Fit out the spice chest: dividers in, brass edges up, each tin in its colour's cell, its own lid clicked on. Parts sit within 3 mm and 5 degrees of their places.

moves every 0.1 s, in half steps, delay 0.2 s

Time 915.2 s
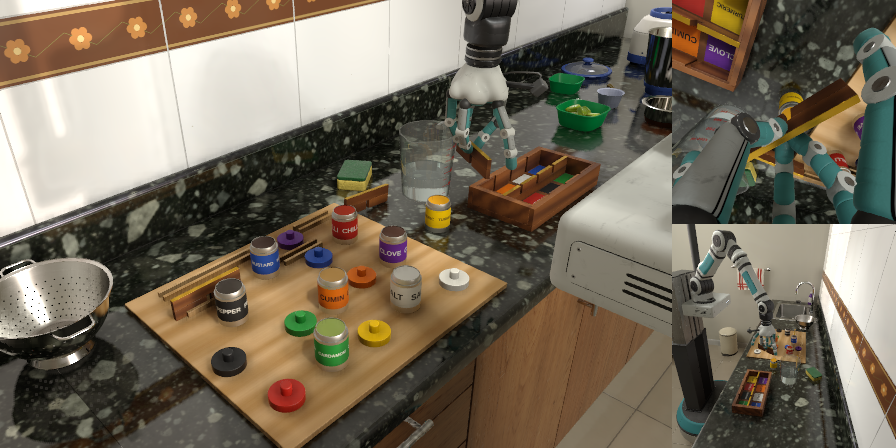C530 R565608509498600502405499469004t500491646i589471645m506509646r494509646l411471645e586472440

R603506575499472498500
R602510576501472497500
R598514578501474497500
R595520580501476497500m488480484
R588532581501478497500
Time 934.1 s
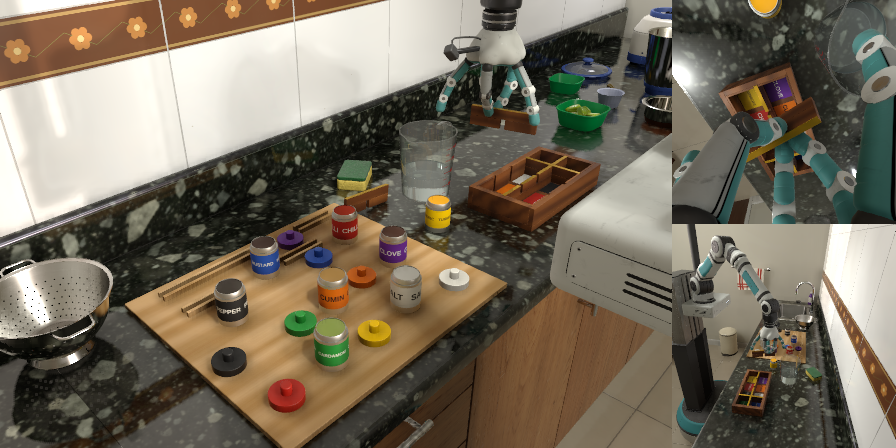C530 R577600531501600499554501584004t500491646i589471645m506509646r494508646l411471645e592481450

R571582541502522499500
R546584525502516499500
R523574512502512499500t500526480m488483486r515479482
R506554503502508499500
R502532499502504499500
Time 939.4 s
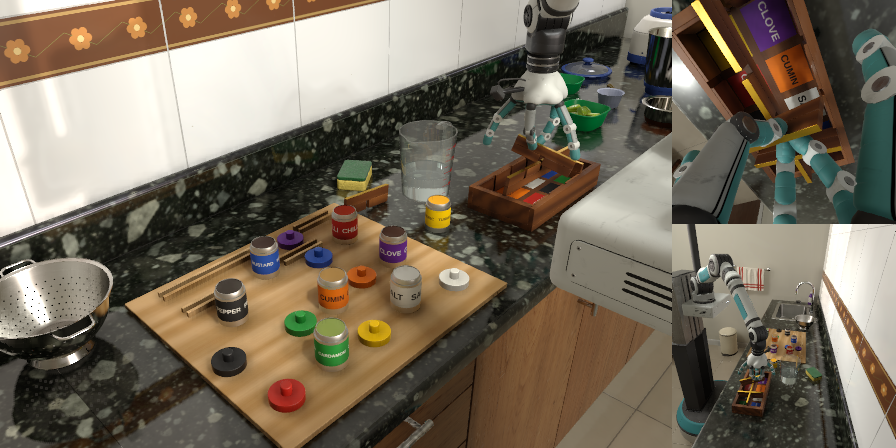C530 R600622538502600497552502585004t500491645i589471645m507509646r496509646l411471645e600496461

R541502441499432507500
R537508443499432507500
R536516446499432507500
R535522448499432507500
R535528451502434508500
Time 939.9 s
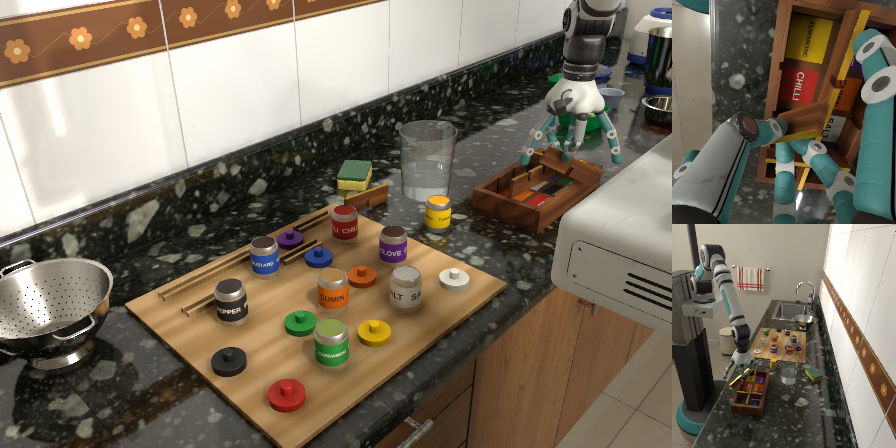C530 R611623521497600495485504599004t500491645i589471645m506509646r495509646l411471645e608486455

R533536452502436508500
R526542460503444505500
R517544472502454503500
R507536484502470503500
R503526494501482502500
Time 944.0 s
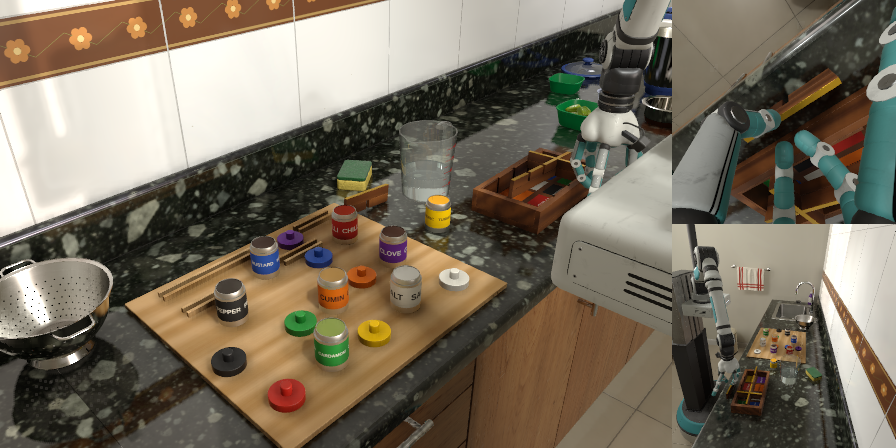C530 R625635515500600500430500572020t500482647i610465632m511515646r490515647l387463629e615490456

R501518497
R501506497
hold
hold
Rt500502500i503499497m499499500r501498500
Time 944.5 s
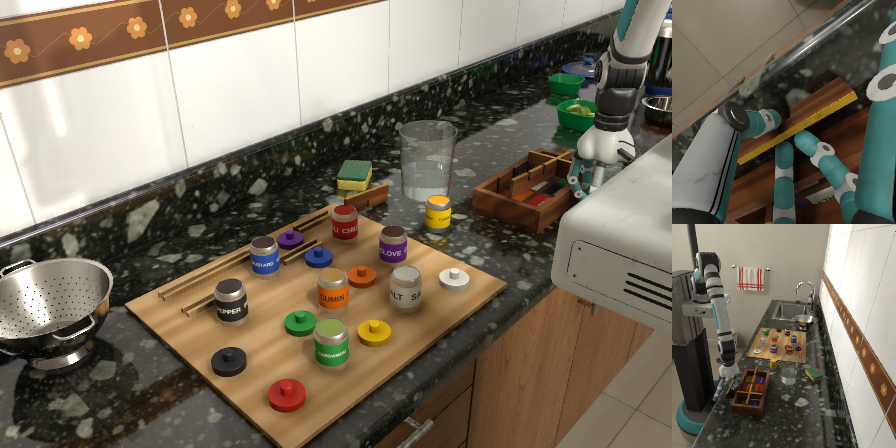C530 R625642515501600500430501571020t500482647i610465632m511515647r490515647l387463629e615495459

R499500498t500505500m497496500r503496500
Rr503496500
Rt500505500m497496500r503496500
Rt500505500m497496500r503495500
Rt500505500m497496500r503495500
Rt500501500m497495500r501499500
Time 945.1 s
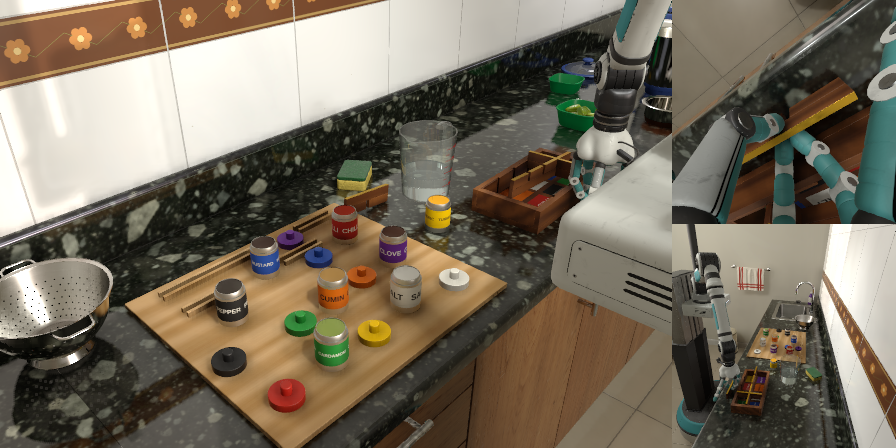C530 R625643515501600500430501571009t500488647i611464631m508511647r493510647l387463629e615495459

Rt500502499i502499498m499498499r502497498
Rt500513492i501499499m493491493r507490492l502501501
R501498497t500523484i498500502m488484486r513483486l504502504
R501488497t500528478i495502505m485480481r516478481l506502505
R501474497500498500500t500527479i492503506m486480482r515479482l506502505
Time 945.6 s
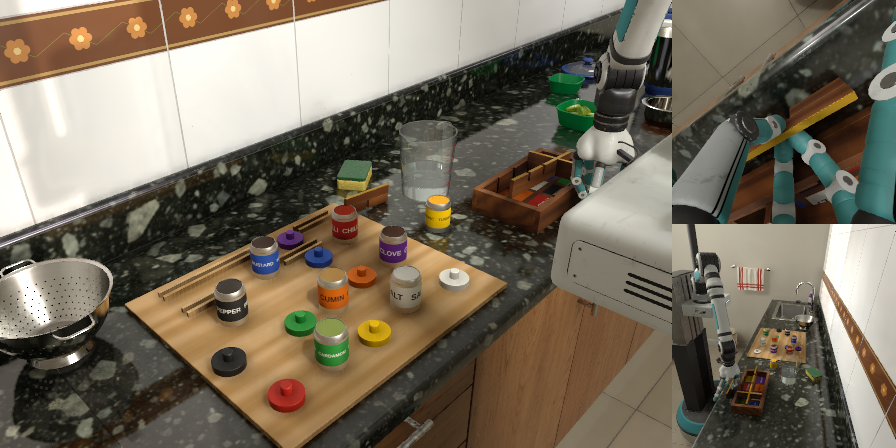C530 R625643515501600500430501571004t500490647i611464631m506508647r494508647l389464631e615495459

R499460498500488500500i492503506l506502505
R497450499500476500500t500526480m486481483l506502505
R491446505500460500500i499500501l506502504
R485444510500448500500l506502504
R477450520500440500500
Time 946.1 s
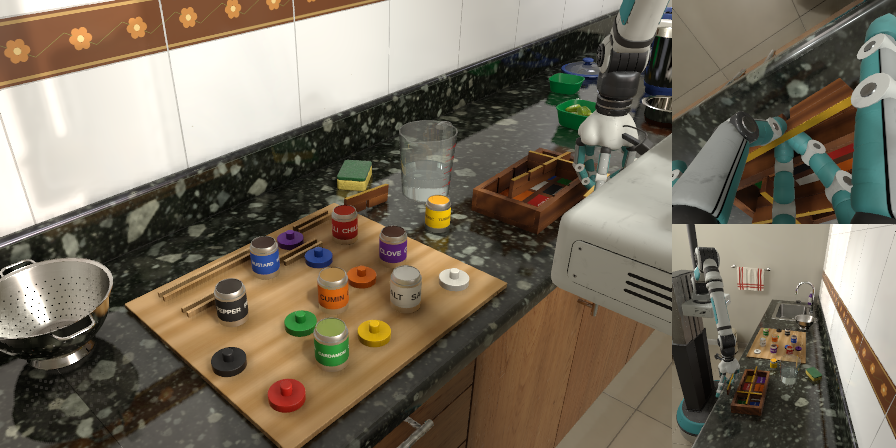C530 R624632516501600500418501557003t500490646i597469642m506508646r494508646l398467638e614488455

R469458526500436500500l506502503
R463470532500434500500
R462480535498432501500l505502503
R460490536498432501500l506502503
R459496537500434500500
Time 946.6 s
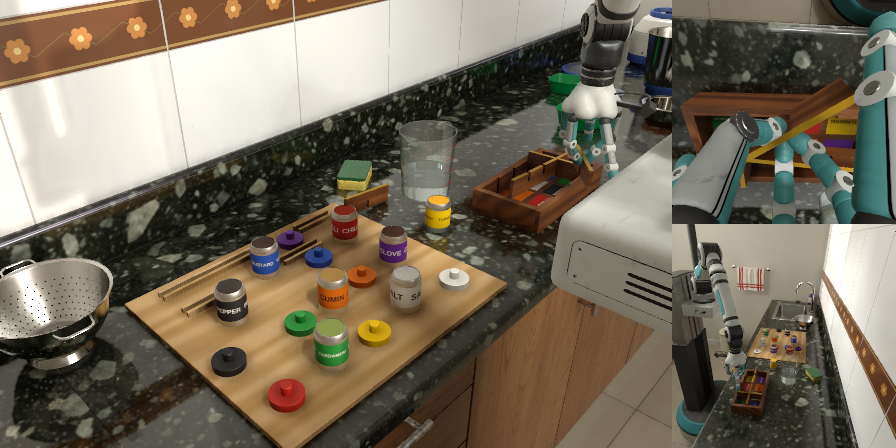C530 R616623523501600500400501506003t500490646i599468640m506508646r494508646l406469642e610485454

R458500539502436499500
R460506538501438502500
R462510535501446502500
R468514529500456500500
R477516517500470500500
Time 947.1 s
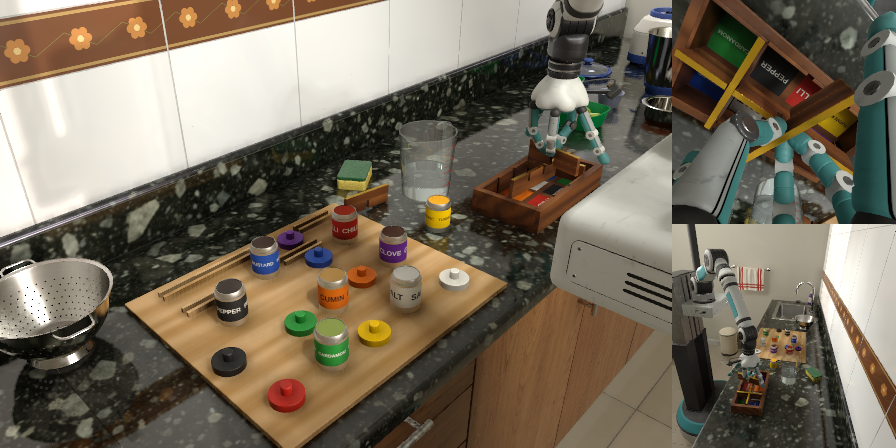C530 R604624535500600500418500443003t500490646i599468640m506508646r494508646l411471645e603493459

R490516506503482501500
R498508501
hold
hold
R503504494501498502500
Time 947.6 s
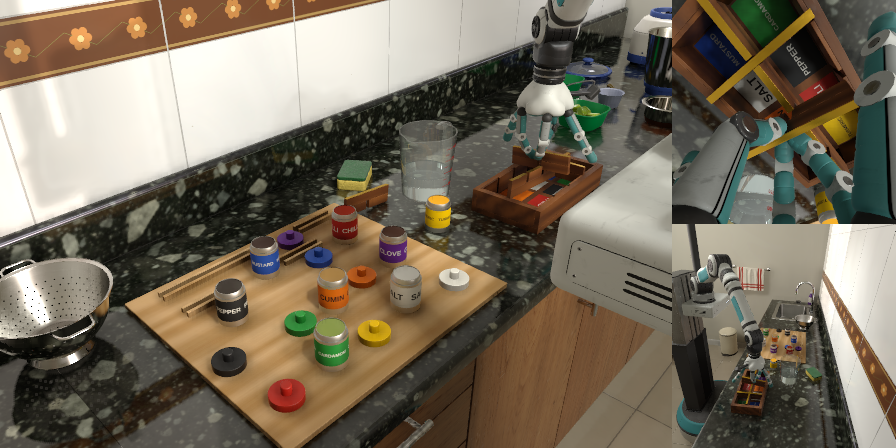C530 R601627538500600500428500430003t500491646i599468640m505508646r494508646l411471645e602497461

R506508490504496503500
R508512489504496503500
R507514492504496503500m487480484r514478482
R503514494500498500500
R500510496
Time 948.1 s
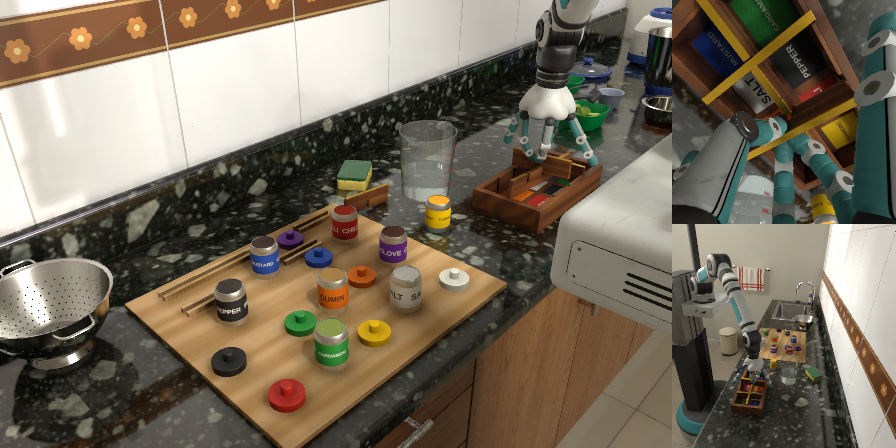C530 R602629537499600502431501428003t500490646i599468640m505508646r494508646l411471645e602496461

R500506496499498498500
R499506494500498500500
R499506494504500503500
R500508496505502504500
R502510495506502506500
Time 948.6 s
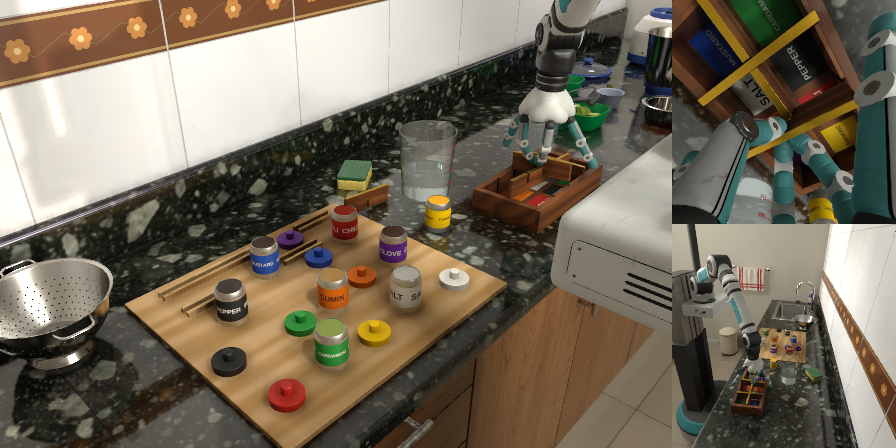C530 R601630537499600502432501427003t500490646i599468640m505508646r494507646l411471645e602497462

R502510495506502506500
R503510496502498503500
R503510498501496502500m488481485
R501510497504500503500
R500512496504504503500
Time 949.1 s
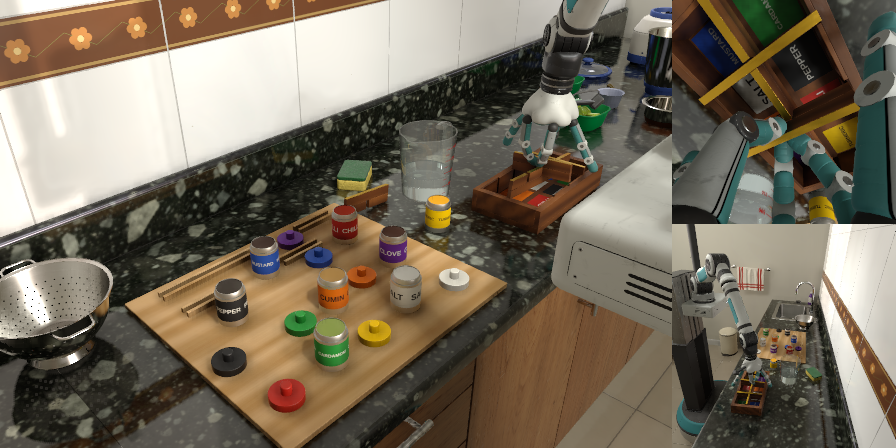C530 R602630537495600506433501426003t500490646i599468640m505508646r494508646l411471645e604496461

R500516496
R500522496501502502500
R500526496m487481484r516480482
R500530496
R501530497
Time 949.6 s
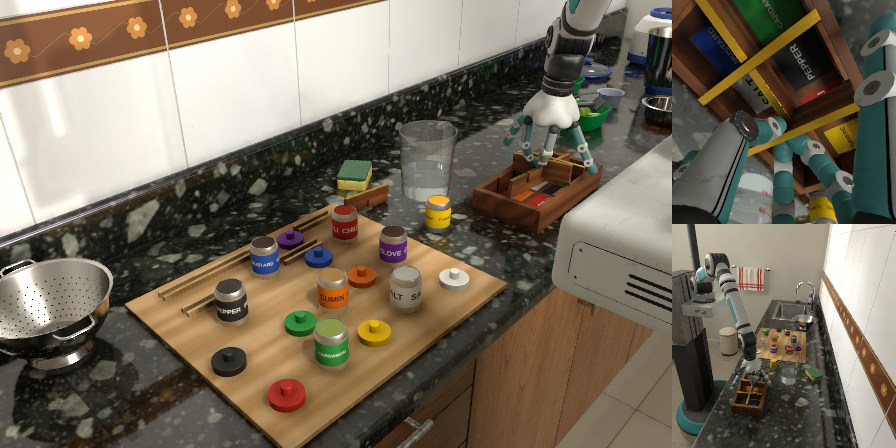C530 R602631537493599508432501427003t500490646i599468640m504507645r494507646l411471645e604496461

hold
hold
R501516497496502497500
R501504497493502495500
R500494496
R500486496
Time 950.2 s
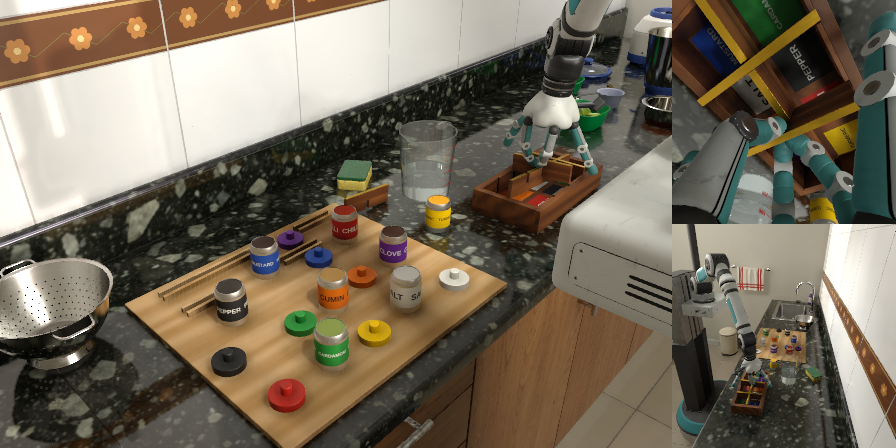C530 R602631537494600507432501427003t500490646i599468640m504507644r494507646l411471645e604496461

R500480496
R502478495504500503500m486480483r515479482
hold
R501492497
hold
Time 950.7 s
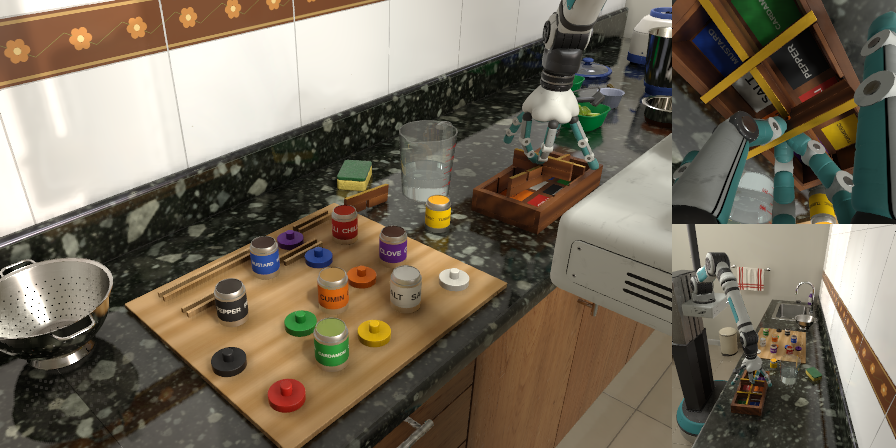C530 R602628536495600506432501427003t500490646i599468640m505508645r494508646l411471645e604494460

hold
R499498498498500497500
R498500497497500495500
R498504497497498495500
R497508495497498495500
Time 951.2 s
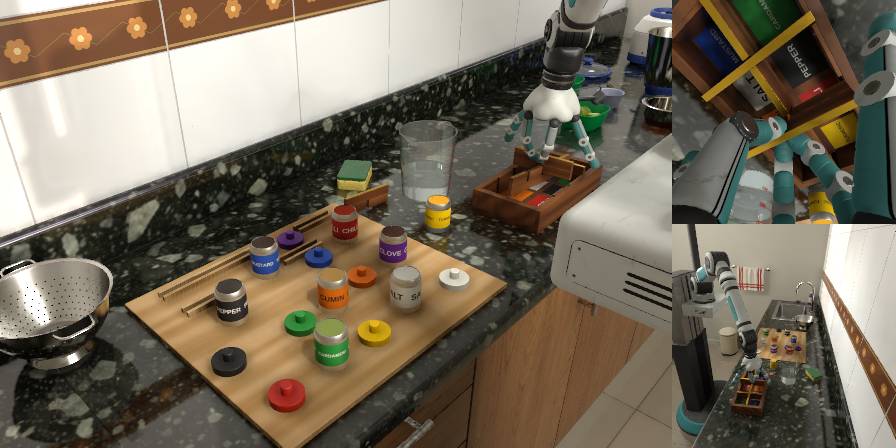C530 R602628536496600505432501427003t500490646i599468640m505508645r494508646l411471645e604494460

R498508497497500495500t500526481m486480482
R499506498
R502506499499502498500
R502504499
R501504497502502503500
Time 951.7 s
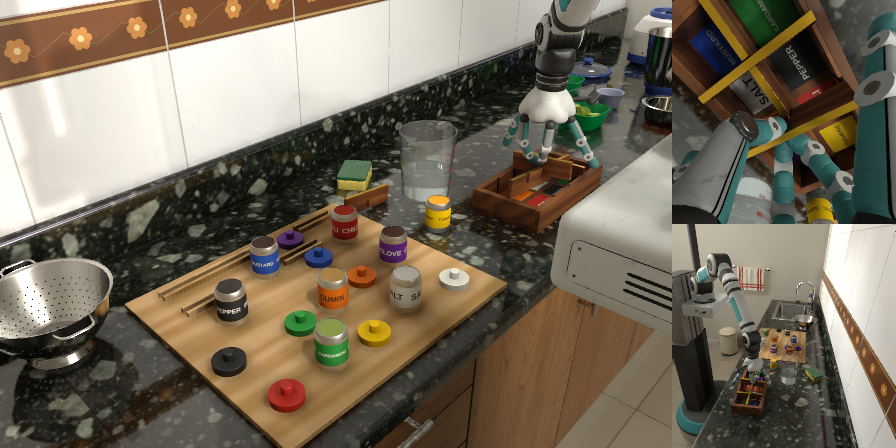C530 R601630537500600503432502427003t500490646i599468640m505508645r494507646l411471645e602496461

R501504497505500504500
R501504497506498506500
R500506496506500506500
R499506494504502503500
R497506495501504502500
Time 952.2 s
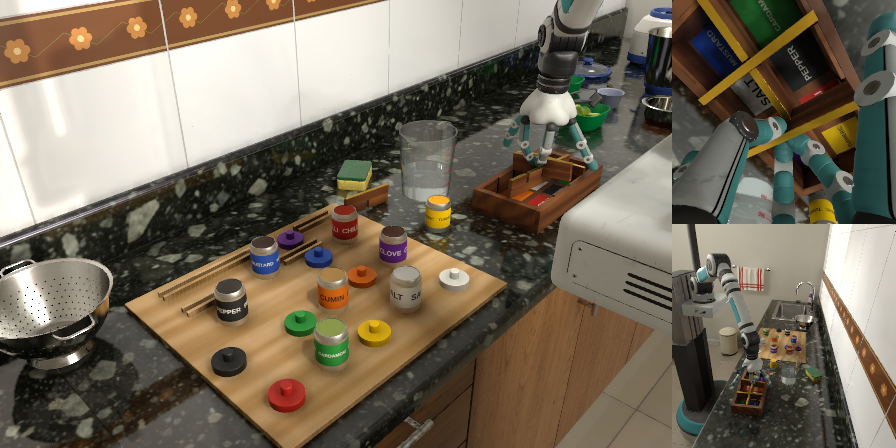C530 R602630537497600506432502427003t500490646i599468640m505508645r494507646l411471645e603496461

R498508497502502503500
R500510496504498503500
R502514495m485480482r515480483
R500520496501498502500
R500526496
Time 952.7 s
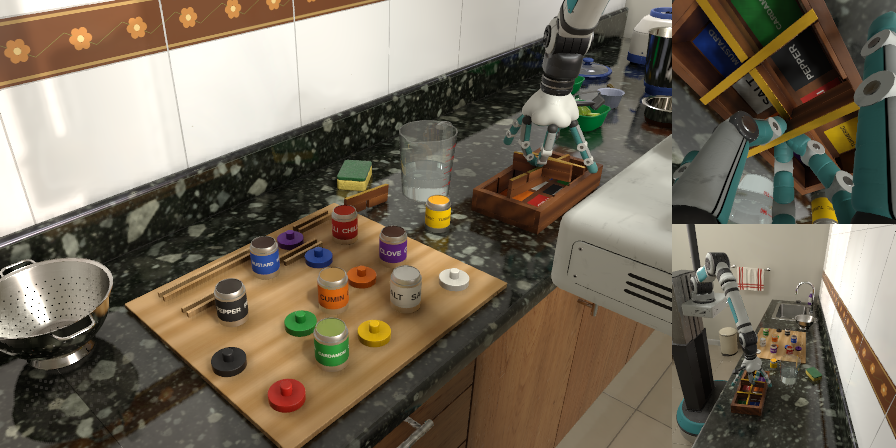C530 R602630537495599509431503427003t500490646i599468640m505507645r494507646l411471645e604495460

R502528495t500527480m487481484r516480482
R502526495
hold
hold
R500512496495500496500
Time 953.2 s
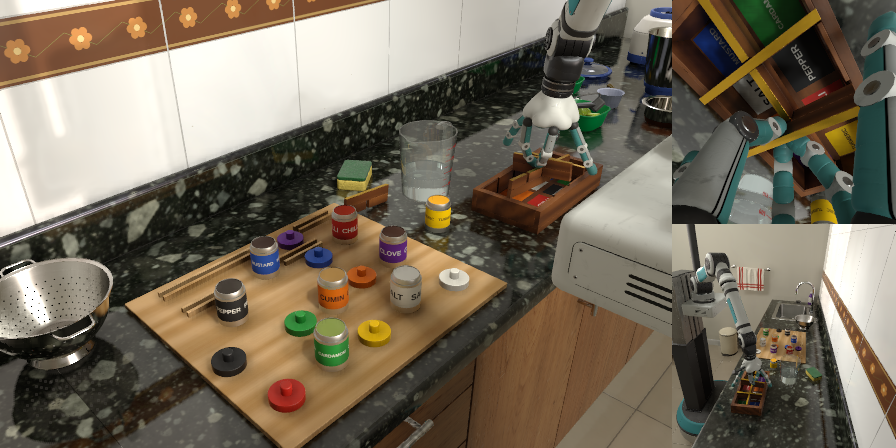C530 R602631537494599510432503427003t500490646i599468640m504507644r494507646l411471645e604495461

R500500496493500495500
R500492496494500497500
R500484496
R502478495
R502478495504500503500
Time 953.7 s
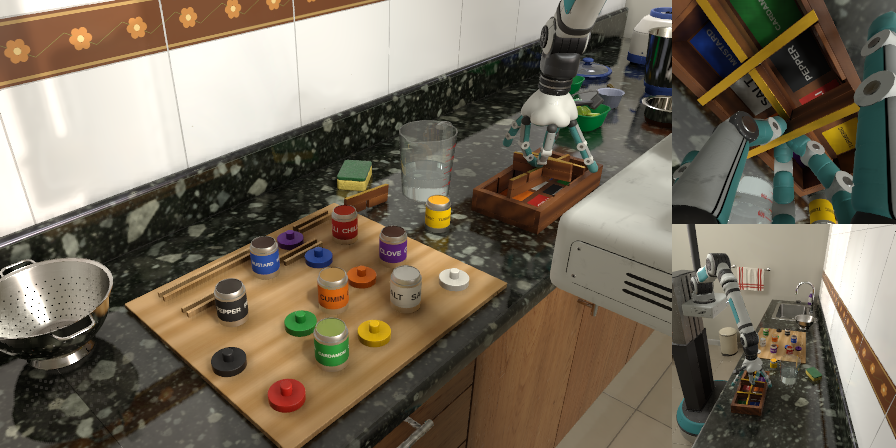C530 R602630537497600505432502427003t500490646i599468640m504508645r494507646l411471645e603495460

R501486497
R501492497
hold
hold
R501500497502502499500
R501504497503504501500
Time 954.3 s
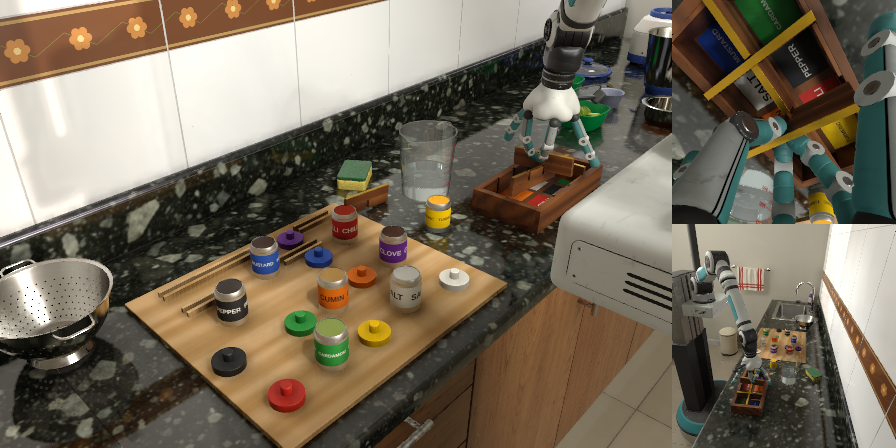C530 R602627536496600507432502427003t500490646i599468640m504508645r494508647l411471645e604493459

R501508497503504501500
R501512497
R501512497
R499510498499498498500
R498506497
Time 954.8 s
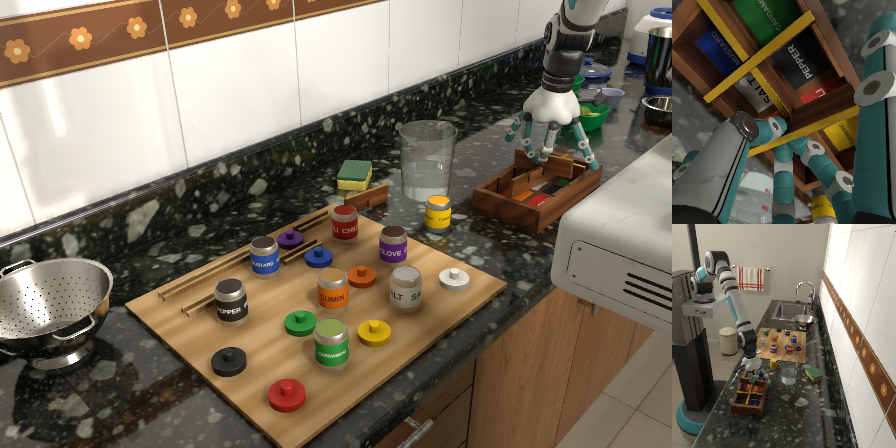C530 R602629536496600509430503429003t500490646i599468640m504508645r494508647l411471645e604494460

R495502496502498499500
R496504497504498503500
R499506498505500504500
R499506498506502506500
R499506498505500504500t500526481m486480483r515479482
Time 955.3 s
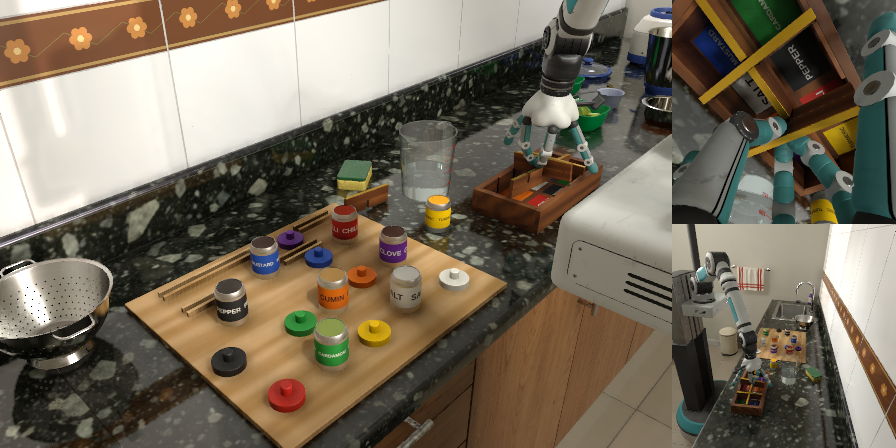C530 R602630536495599510431504428003t500490646i599468640m504508645r494508647l411471645e604494460

R502508499502498503500
R503508501502496503500
R502508499
R501512497504502503500
R499516498
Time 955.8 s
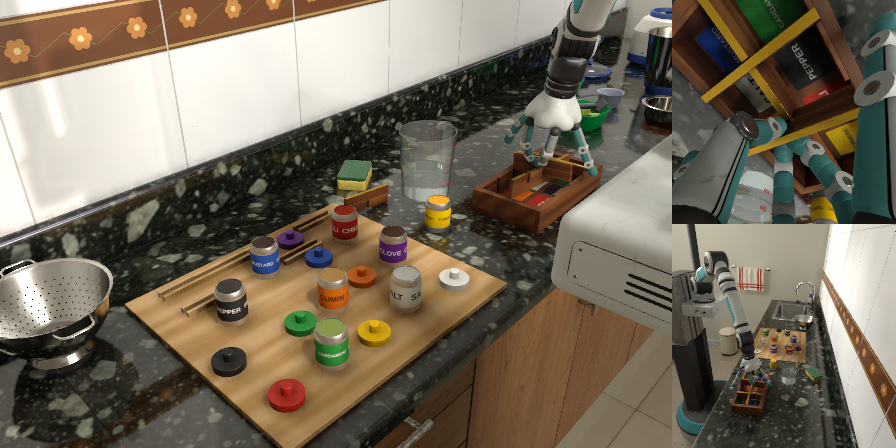C530 R602631536492599513432504427003t500490646i599468640m504508645r494507647l411471645e605494460

R501520497501502502500
R501526497t500527480m488481485
R499530498
R499532498
hold
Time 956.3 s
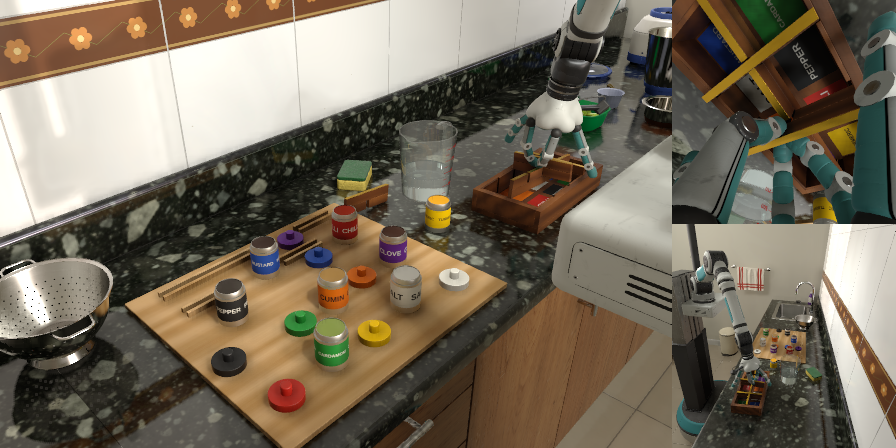C530 R602631536490598515431504428003t500490646i599468640m504507644r493507646l411471645e605493459

hold
R499518498495500496500
R499506498493500495500
R499496498494500497500
R501488497
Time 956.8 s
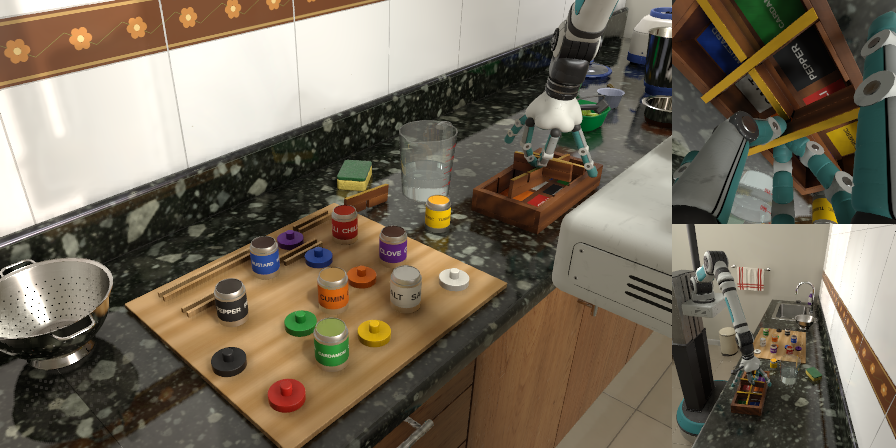C530 R602631536492599513431504428003t500490646i599468640m504507644r493507646l411471645e605494460

R501482497503500501500
R501480497m487481484
R503486496503502501500
R501490497
hold
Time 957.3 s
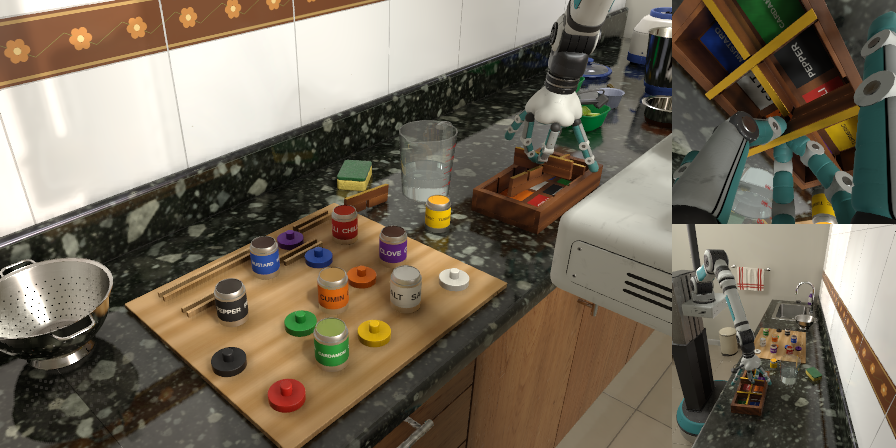C530 R602628536492599513431504428003t500490646i599468640m504508645r493507647l411471645e605491458

hold
R500488496
R500478496
R496466493
R490458485
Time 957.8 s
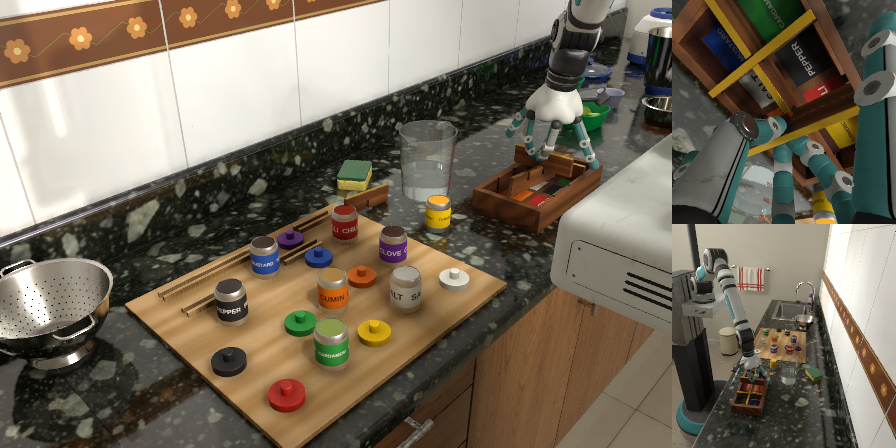C530 R602626536492599513430504428003t500490646i599468640m504508645r493507647l411471645e605491458

R474464466501498502500
R457480446
R439494431
R430506420
R425520414501500502500t500527480m487481483r516480482
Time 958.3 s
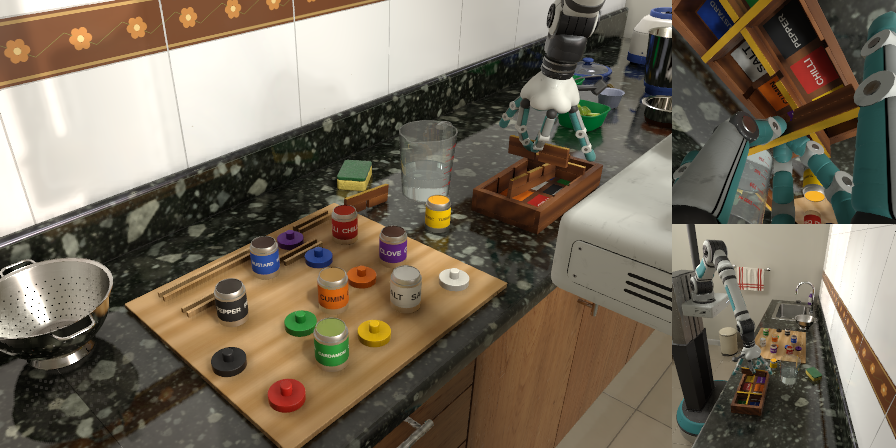C530 R594619528492599514431504428003t500490646i599468640m504508645r493507647l411471645e602482452

R425530414
R432540419501500502500
R440556426501500502500
R456558449t500525481m486479482r516479481
R473552467
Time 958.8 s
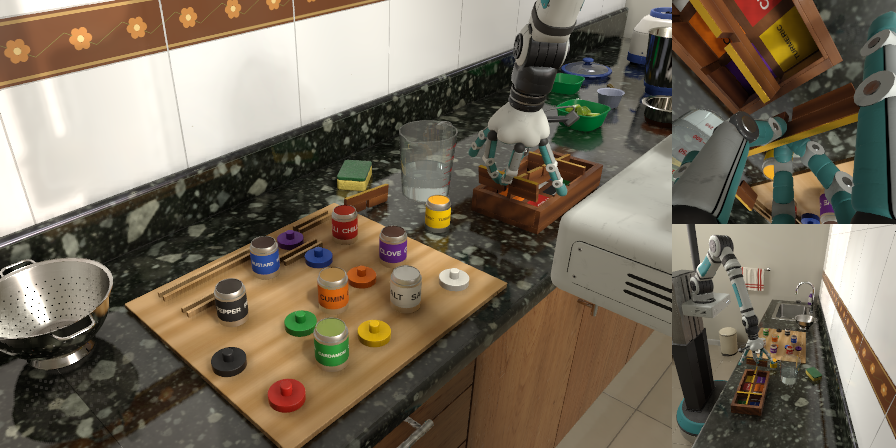C530 R575627505491598515431505428003t500490646i599468640m504508645r493508647l411471645e591476446

R489540483
R496524493
R502510499
R502502499
hold
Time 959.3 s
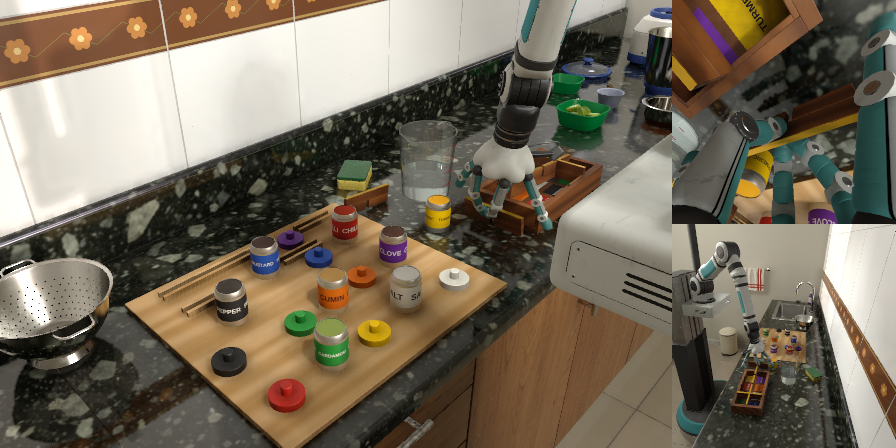C530 R569639499491598515431505428003t500490646i599468640m504508645r493508647l411471645e585483451

hold
hold
hold
R503498501501500502500
hold
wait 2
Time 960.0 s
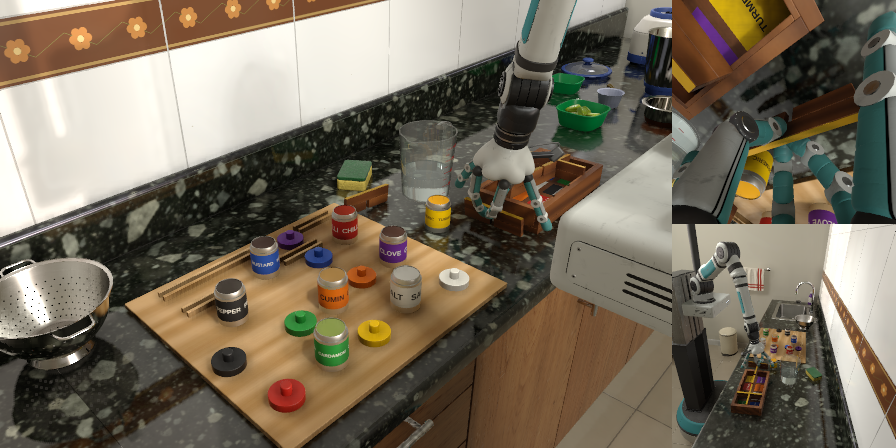C530 R569639499490598515431504428003t500490646i599468640m504508645r493508647l411471645e585483451

R501512497
R501524497
R500524500
R502516499
R501508497
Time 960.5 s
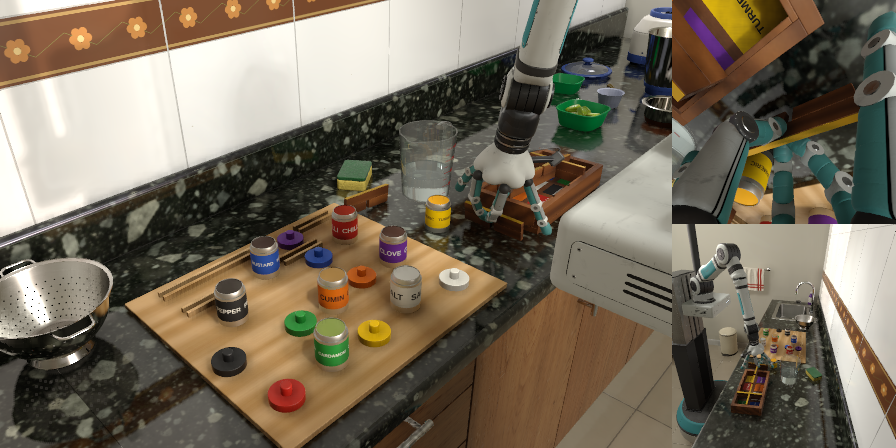C530 R569641499490598516431504428003t500490646i599468640m504508645r493508647l411471645e585485452

Rt501525482m486479481
hold
hold
R502498499t500513492m492488491r509489491
R502496499t500500499i501500500m500500501r501500500
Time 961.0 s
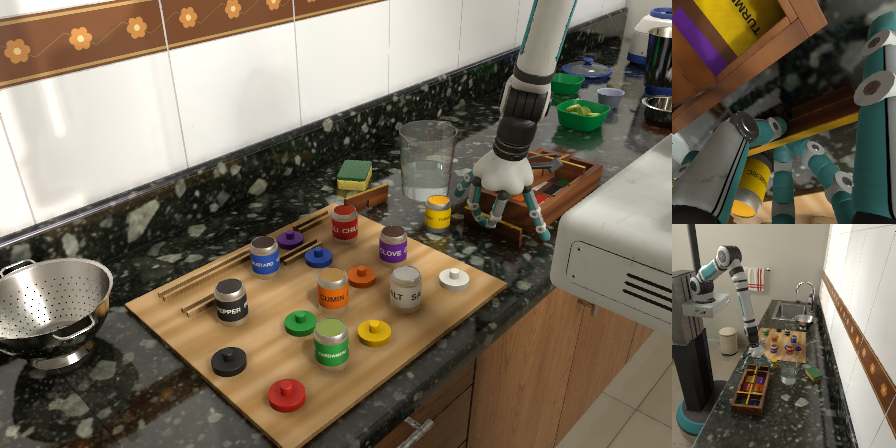C530 R569644499490598516431504428003t500490646i599468640m504508645r493507647l411471645e585487454

Rt500499500m500501500r500501500
Rm500501500r500501500
Rt500501499m500501499r500500499
Rt500500499i499500501r500500499
R502490499t500496499i500500501m502503499r498503499l498499499
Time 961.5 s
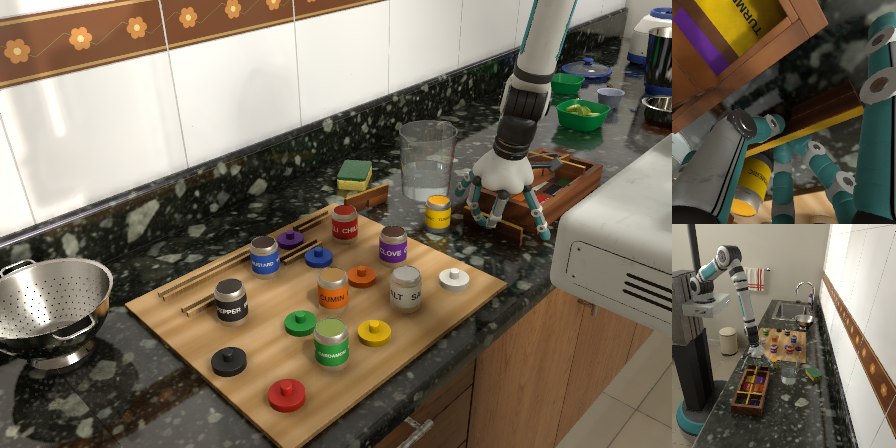C530 R569644500490598516431504428008t500487647i599468640m505510646r492509648l411471645e585487453

R502478499t500493499i506498495m504504500r497505499l488496493
R503458498500504500500t500494500i510497492m504504501r498505500l484495491
R505440502498508501500t500497501i509497493m504503501l484495490
R519430517495522503500t500500501r500502500l488496491
R535428535490538506500
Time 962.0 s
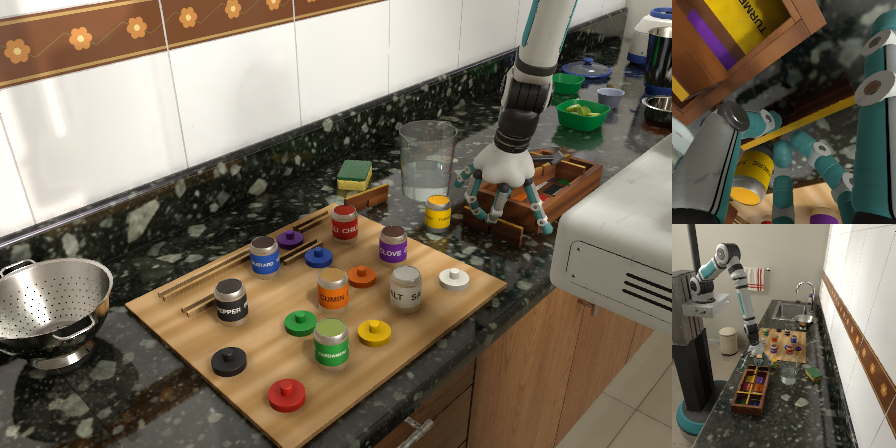C530 R569637500490598516429504429019t500481646i604466637m509514646r489514647l398467638e586481449

R554440557487550505500i504499496l496498496
R569458571485558506500i504499496l496499496
R573474574484562504500
R570484573484562504500i502499498l496499496
R567490572486562503500
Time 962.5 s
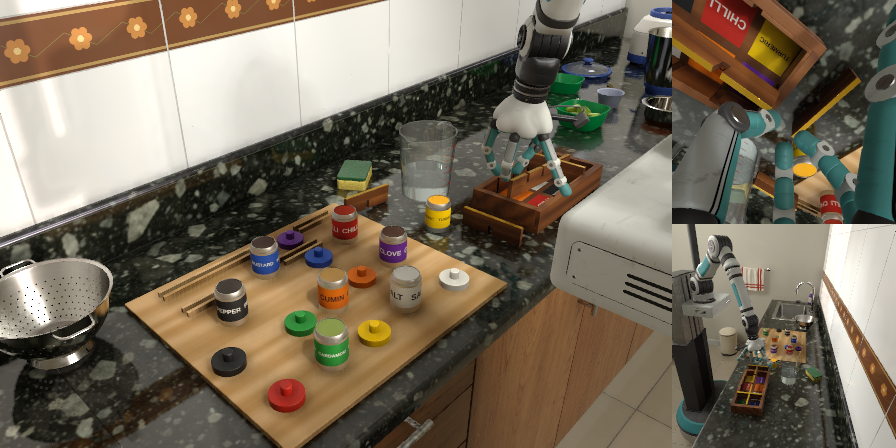C530 R583622514490599509406494466021t500482647i609465633m511515646r489515646l391464632e596479449

R568496570485562502500
R568498570484562500500i504499496
R569502571486564499500
R571506575487562498500
R572510577487558498500i502499498
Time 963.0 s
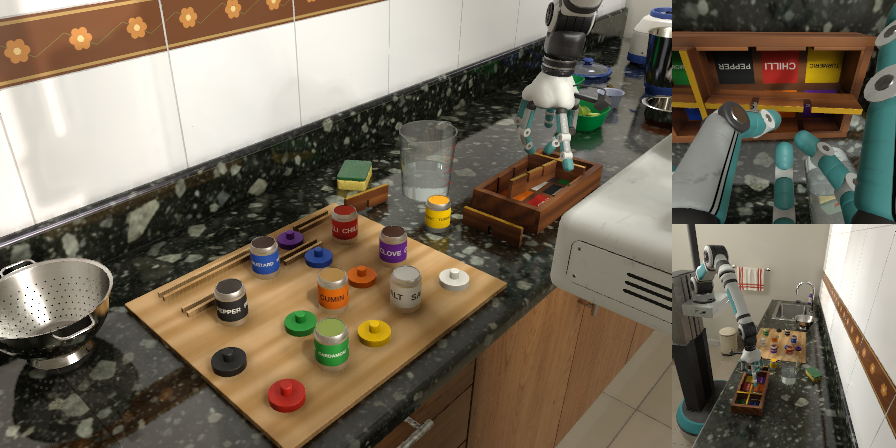C530 R600620532491600499402491520021t500482647i608465633m511515646r489515646l390465632e604489457

R567512571489548497500
R554514557494538497500
R534514536496524497500
R518512520499512498500i504499496
R507506508502506499500
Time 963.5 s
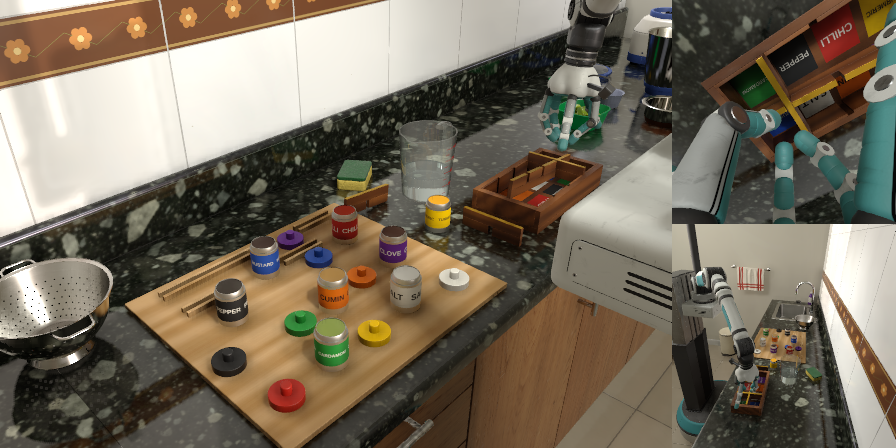C530 R619625552491599492425499567021t500482647i608465634m511515646r489515647l390465632e614516468

R502500499502502499500
Ri506498494
R499496498
hold
R499500498i504499496
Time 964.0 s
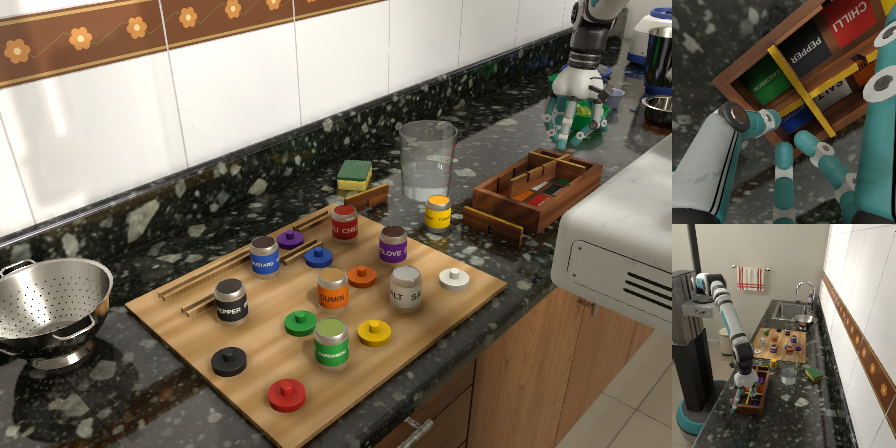C530 R621626554491599492428500570021t500482647i608465633m511515646r489515647l390465632e614518468

R501514497i504499496
R501528497
R501538497
R501538497
R501530497
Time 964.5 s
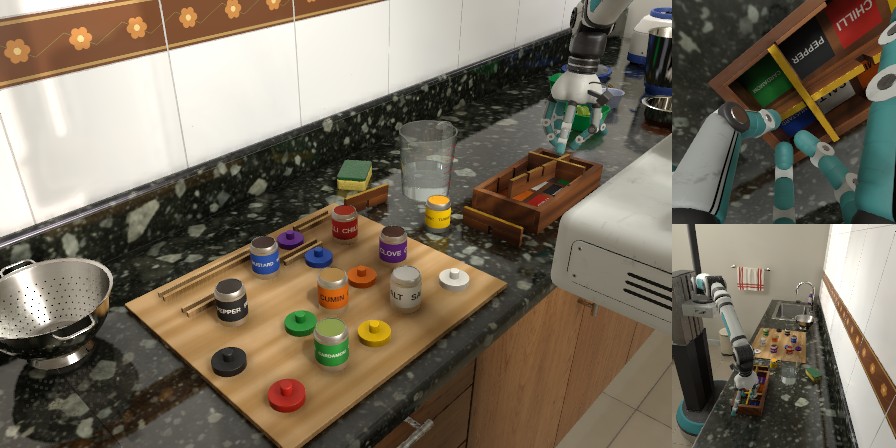C530 R621631554491599492428500569021t500482647i610465632m511515646r489515647l390465632e614523469

R501518497
hold
R498500497
hold
hold
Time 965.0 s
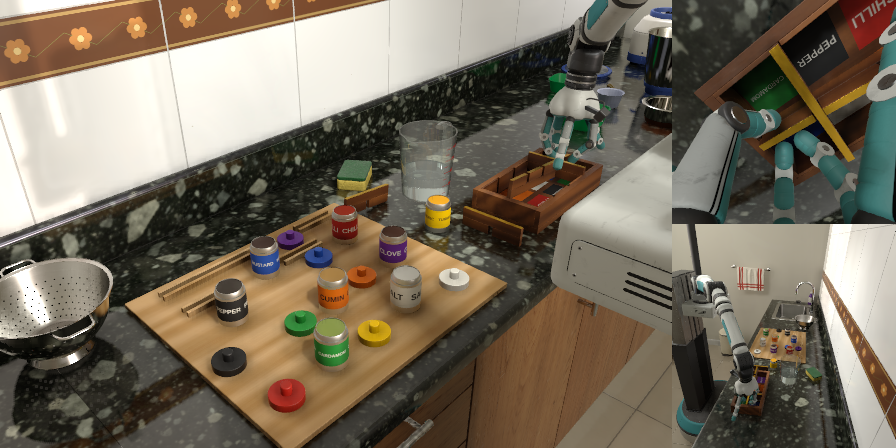C530 R621637554491599492428500569021t500482647i610465631m511515646r489515647l390465632e614526470

hold
hold
hold
R500496496
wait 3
R501498497t500503500i502499498m499498500r502497500l497499497
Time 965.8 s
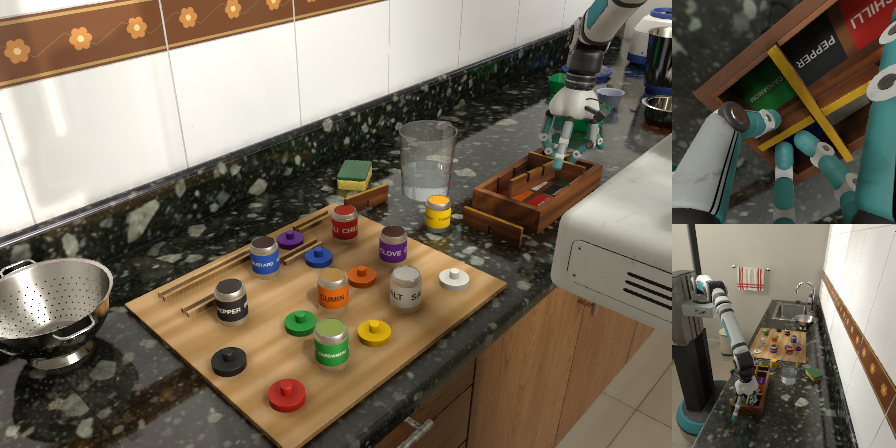C530 R620637554491599492428500569021t500482647i610465631m511515646r489515647l390465632e614526470

R501500497t500505500m498497500r503496500
Rt500505500m498497500r503496500
Rt500505500m497496500r503496500
Rt500505500m497496500r503496500
Rt500505500m497496500r503496500
Rt500500499m497496500r503495500
Rt500506497m497496498r503495497
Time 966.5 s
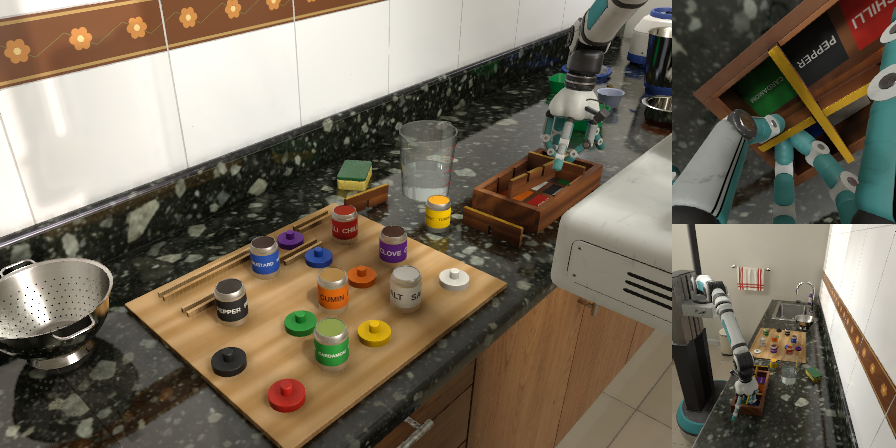C530 R621637554491599492428500569008t500488647i610464631m508510647r493510647l390465632e614526470

Rt500517489i499500500m492489491r509488490l500500499
Rt500526482i497501503m487482484r514482483l503501502
R500492496501500497500t500528479i494502505m486480482r515480481l505501504
R498488497503500496500i495502504m486481483l505501504
R498486497503500498500i495502504l503501502
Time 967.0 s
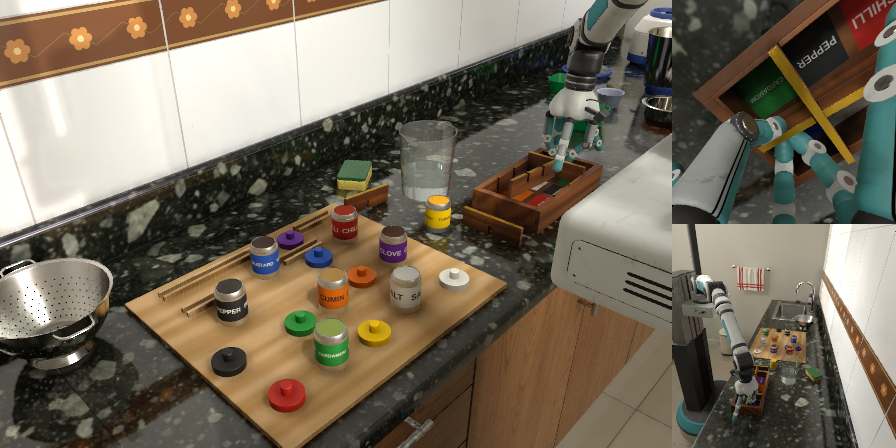C530 R621637554492599492428500569004t500490646i607465635m506508646r494508646l396466637e614526470

R500486496503500498500i495502504l502501501
R501486497504500495500i495501503m487481484
R501486497i498500502l504501502
R500490500503500498500l506502504
R502494499503500498500i497501502l507502504
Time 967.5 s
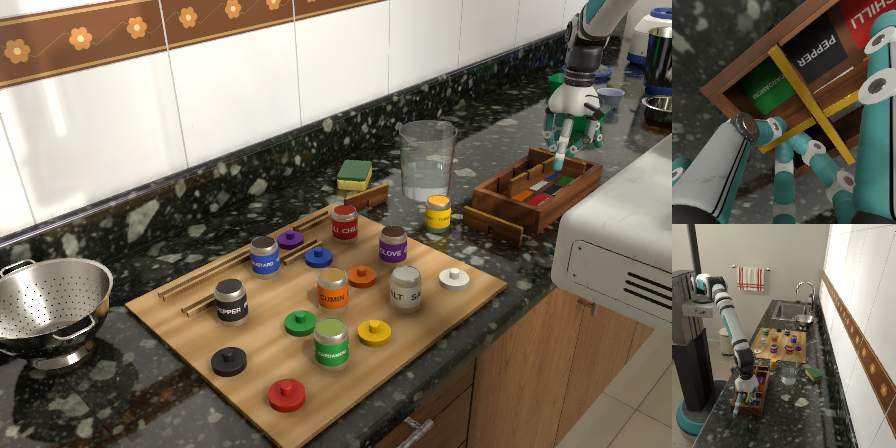C530 R620634554495600495428500569004t500491646i599468641m506508646r494508646l400468640e613520469

R501496497503500496500
R501498497503500496500
R500498496503500498500l503501501
R498498497503500498500
R498500497504500495500r514480482l503501501
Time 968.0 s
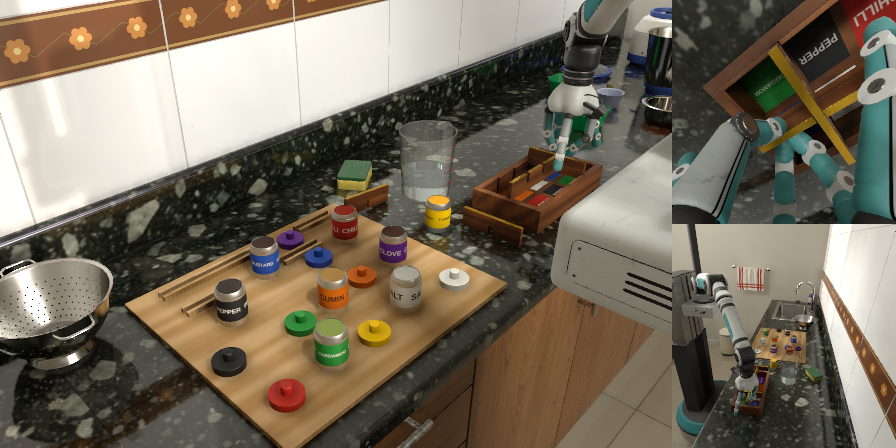C530 R621634554497600498428500569004t500491646i596469642m506508646r495508646l408470644e612518468

R498502497
hold
hold
hold
R501500497
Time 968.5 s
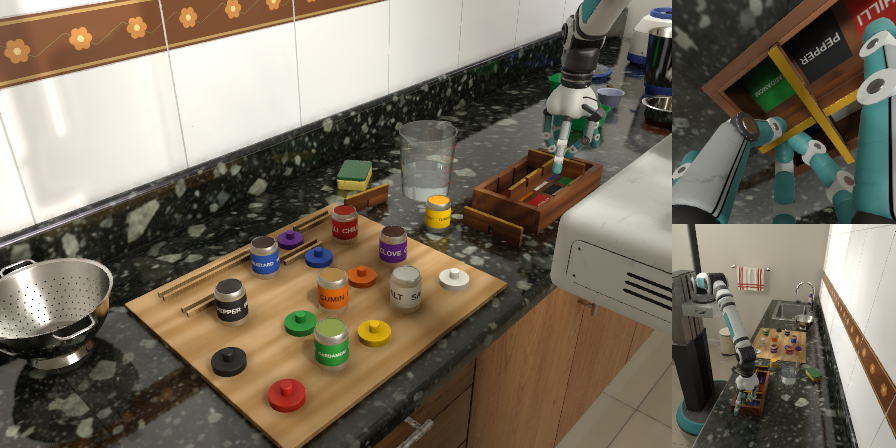C530 R620635554500600499428500569004t500491646i596469642m506508646r495508646l411471645e612517468

R501504497
R501508497
R501508497
R500508496
R498508497
R499508498
